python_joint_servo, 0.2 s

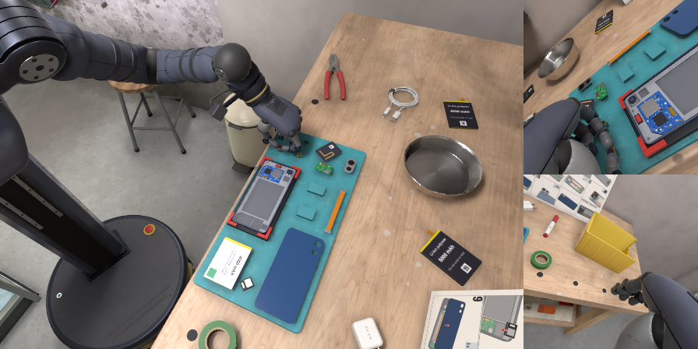R joints 124 17 -84 123 90 -96 105, 373 13 280, 0 0 -100, 100 0 0, 96, tips 15 -12 123, 21 106 124, 4 106 125, -13 107 122, -28 104 102. L joints -26 39 46 122 44 -81 13, 353 535 15, 0 0 -100, -91 -40 0, 1, tips 18 -34 107, 19 -57 107, 7 -43 66, -10 -41 59, -21 -40 54. Torso joints 688. Base. Camera 700 217 616, -45 33 -83, 66 75 -6
right.servo_j([2.160, 0.305, -1.472, 2.143, 1.570, -1.668, 1.835])
right.gripper.move(0.096)
right.move_thumb(0.015, -0.012, 0.123)
right.move_index(0.021, 0.106, 0.124)
right.move_middle(0.004, 0.106, 0.125)
right.move_ring(-0.013, 0.107, 0.122)
right.move_little(-0.028, 0.104, 0.102)
left.servo_j([-0.456, 0.688, 0.801, 2.122, 0.767, -1.406, 0.234])
left.gripper.move(0.001)
left.move_thumb(0.018, -0.034, 0.107)
left.move_index(0.019, -0.057, 0.107)
left.move_middle(0.007, -0.043, 0.066)
left.move_ring(-0.010, -0.041, 0.059)
left.move_little(-0.021, -0.040, 0.054)
torso.move(0.688)
base.move(0.000, 0.000, 0.000)

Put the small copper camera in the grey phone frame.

right.servo_j([2.160, 0.306, -1.472, 2.142, 1.569, -1.668, 1.834])
left.servo_j([-0.435, 0.712, 0.790, 2.132, 0.769, -1.434, 0.262])
left.gripper.move(0.000)
left.move_thumb(0.018, -0.038, 0.105)
left.move_index(0.019, -0.054, 0.106)
left.move_middle(0.007, -0.044, 0.065)
left.move_ring(-0.010, -0.042, 0.058)
left.move_little(-0.021, -0.041, 0.052)
